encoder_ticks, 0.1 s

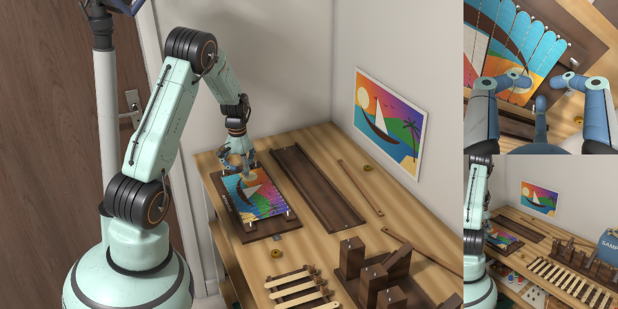R joints -45 29 109 -13 35 -36, 306 340 810, 0 0 -100, -2 100 0, 33, tips 0 -25 133, 21 12 132, -21 12 133. Torso joints 201. Base. Camera -3 -901 1691, 19 82 -54, 95 -28 -10
1531,2379,3284,1901,2451,1640,33,0,-25,133,21,12,132,-21,12,133,201,0,0,2048

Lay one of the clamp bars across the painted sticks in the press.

1550,2358,3269,1916,2484,1656,35,0,-25,133,22,12,132,-22,13,133,201,0,0,2048
